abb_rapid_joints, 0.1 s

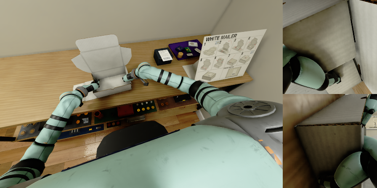R joints 38 34 -47 95 63 -52 -37, 507 -56 869, 57 0 -82, -1 100 -1, 4, tips 10 23 103, 17 39 103, 4 40 104. L joints 15 34 -26 102 57 -30 -81, 527 158 897, 91 1 -42, -1 100 0, 0, tips 13 -34 104, 18 -43 106, 6 -43 105. Torso joints 306. Base. Head -17 58. Camera 86 -19 1417, 44 -16 -88, -30 -95 2
T_ROB_R: MoveAbsJ [38.0,33.7,-47.0,95.4,62.6,-52.0,-36.9], vmax, fine, tool0;
T_ROB_R: g_MoveTo 4.4;
T_ROB_R: Set_thumb [9.9,22.6,103.0];
T_ROB_R: Set_index [17.1,39.3,103.2];
T_ROB_R: Set_middle [3.7,39.9,103.6];
T_ROB_L: MoveAbsJ [15.4,33.9,-25.9,101.8,56.6,-30.1,-80.9], vmax, fine, tool0;
T_ROB_L: g_MoveTo 0.0;
T_ROB_L: Set_thumb [13.0,-33.9,104.1];
T_ROB_L: Set_index [18.1,-42.9,105.7];
T_ROB_L: Set_middle [6.0,-43.1,105.0];
Set_torso [306.2];
Set_base [0.0,0.0,0.0];
Set_head [-17.3,58.4];

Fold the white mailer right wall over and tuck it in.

T_ROB_R: MoveAbsJ [36.4,32.9,-47.4,93.6,60.3,-48.8,-39.7], vmax, fine, tool0;
T_ROB_R: g_MoveTo 0.0;
T_ROB_R: Set_thumb [13.7,36.2,99.8];
T_ROB_R: Set_index [16.9,33.6,100.3];
T_ROB_R: Set_middle [3.9,36.5,102.3];
T_ROB_L: MoveAbsJ [15.5,34.0,-26.2,101.7,56.6,-29.2,-81.7], vmax, fine, tool0;
T_ROB_L: Set_thumb [17.4,-68.7,82.2];
T_ROB_L: Set_index [15.3,-17.8,91.3];
T_ROB_L: Set_middle [4.1,-32.4,98.5];
Set_torso [305.3];
